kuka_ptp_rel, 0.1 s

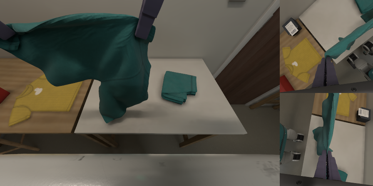R joints 124 25 -73 99 -59 94 -5, 356 -5 1208, 16 30 -94, 99 -2 16, 3. L joints 152 57 -103 109 -56 107 -158, 354 272 1209, 24 0 -97, -51 -85 -13, 3. Torso joints 332. Base. Head 0 54. Camera 143 0 1291, 58 0 -81, 0 -100 0

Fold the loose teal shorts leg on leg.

R: PTP_REL {A1 -0.43, A2 0.20, A3 -0.23, A4 1.24, A5 -0.36, A6 -0.77, A7 0.64}
R: GRIP(0.3)
L: PTP_REL {A1 -0.28, A2 0.92, A3 -0.14, A4 1.45, A5 -0.36, A6 -0.50, A7 0.39}
L: GRIP(0.4)
